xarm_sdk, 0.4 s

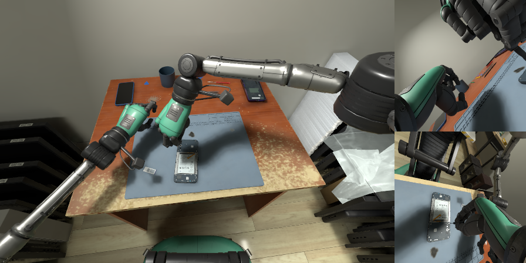R 430 59 840, 15 5 -99, -85 52 -10, 0, tips 12 38 124, 21 48 122, 4 55 123, -9 33 67, -19 34 62. L 550 158 824, 73 -26 -63, -52 38 -76, 10, tips 17 -29 107, 18 -65 108, 6 -43 74, -10 -40 66, -21 -40 60. Base. Head 0 44. Camera 148 0 1258, 60 0 -80, 0 -100 0
right.set_servo_cartesian([430.4, 59.2, 840.3, -174.2, 6.7, -120.7])
right.set_gripper_position(0)
right.move_thumb(12.3, 38.4, 124.4)
right.move_index(20.6, 47.9, 122.4)
right.move_middle(4.1, 54.6, 123.1)
right.move_ring(-8.8, 32.6, 67.2)
right.move_little(-19.3, 34.1, 62.4)
left.set_servo_cartesian([549.7, 158.2, 824.2, -129.7, 8.3, -116.4])
left.set_gripper_position(92)
left.move_thumb(17.3, -28.9, 106.6)
left.move_index(17.8, -65.4, 108.1)
left.move_middle(5.9, -43.2, 73.9)
left.move_ring(-9.7, -39.9, 65.8)
left.move_little(-20.9, -39.5, 59.5)
base.move(0.0, 0.0, 0.0)
head.move(0.1, 43.9)

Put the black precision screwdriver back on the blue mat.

right.set_servo_cartesian([429.9, 58.1, 838.8, -174.2, 6.6, -121.0])
right.set_gripper_position(4)
right.move_thumb(11.0, 46.1, 121.7)
right.move_index(20.3, 46.6, 122.0)
right.move_middle(4.7, 49.0, 120.3)
right.move_ring(-9.0, 32.6, 66.8)
right.move_little(-18.3, 34.2, 62.6)
left.set_servo_cartesian([549.7, 158.2, 824.1, -129.8, 8.3, -116.4])
left.set_gripper_position(91)
left.move_thumb(17.3, -28.4, 106.8)
left.move_index(17.8, -64.7, 108.0)
left.move_middle(5.8, -43.3, 74.1)
left.move_ring(-9.7, -40.3, 65.1)
left.move_little(-20.7, -39.5, 59.7)
base.move(0.0, 0.1, 0.0)
head.move(0.2, 43.9)
